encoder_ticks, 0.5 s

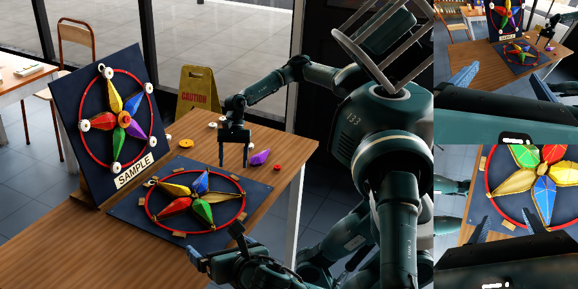R joints 76 59 -89 103 -74 59 -53, 445 -184 84, 0 53 -85, 100 -3 -1, 69. L joints 5 63 28 91 -59 85 -64, 437 421 289, 50 -79 -35, -87 -48 -13, 110. Torso joints 362. Base. Camera 361 1120 975, 9 -84 -53, -100 -10 -1
2908,2724,1032,3221,1203,2723,1449,69,2102,2759,2363,3083,1382,3015,1324,110,362,0,0,2048

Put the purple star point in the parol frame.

2837,3043,1037,3388,1205,2586,1498,69,2102,2760,2363,3083,1382,3015,1325,110,363,0,0,2048
